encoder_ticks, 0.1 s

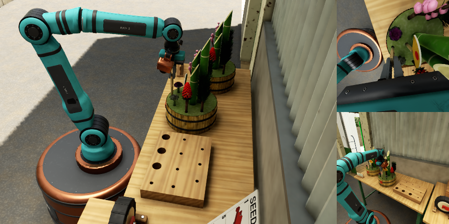R joints -7 -18 116 0 82 105, 466 49 245, 0 0 -100, 99 -13 0, 7. Camera 525 -1152 971, -5 79 -62, 100 6 0
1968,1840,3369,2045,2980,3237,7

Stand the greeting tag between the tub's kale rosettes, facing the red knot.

1969,1840,3391,2045,2957,3237,5
